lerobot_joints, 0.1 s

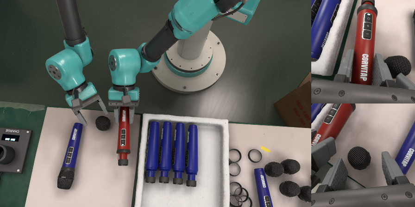R joints 3 57 96 -96 -25 -145, 779 -98 828, 41 66 -64, 85 -52 1, 66. L joints -19 64 102 -118 57 -34, 741 -4 825, 73 35 -58, 43 -90 0, 35. Camera 893 179 1664, -28 -13 -95, -45 89 1
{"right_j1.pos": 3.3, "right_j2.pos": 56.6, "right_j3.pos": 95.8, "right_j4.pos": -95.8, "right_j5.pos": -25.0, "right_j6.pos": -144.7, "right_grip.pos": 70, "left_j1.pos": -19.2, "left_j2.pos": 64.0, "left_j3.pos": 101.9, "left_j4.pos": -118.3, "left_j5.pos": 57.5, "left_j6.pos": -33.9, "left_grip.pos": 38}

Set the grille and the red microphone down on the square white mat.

{"right_j1.pos": 4.3, "right_j2.pos": 53.2, "right_j3.pos": 98.0, "right_j4.pos": -95.0, "right_j5.pos": -24.5, "right_j6.pos": -144.9, "right_grip.pos": 70, "left_j1.pos": -18.7, "left_j2.pos": 66.1, "left_j3.pos": 100.8, "left_j4.pos": -119.4, "left_j5.pos": 58.1, "left_j6.pos": -32.8, "left_grip.pos": 27}
